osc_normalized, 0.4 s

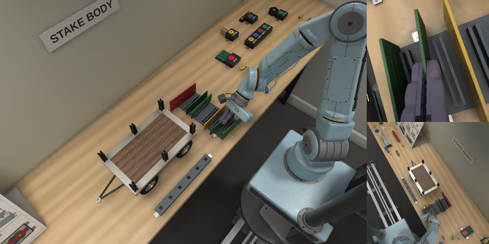R 390 125 896, 12 68 -72, 98 -17 0, 2. Base. Camera 146 596 1740, 36 -37 -86, -74 -67 -2

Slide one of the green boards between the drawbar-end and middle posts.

[0.003, 0.008, 0.143, 0.000, 0.000, 0.000, 1.00, 0.000, 0.000, 0.000]
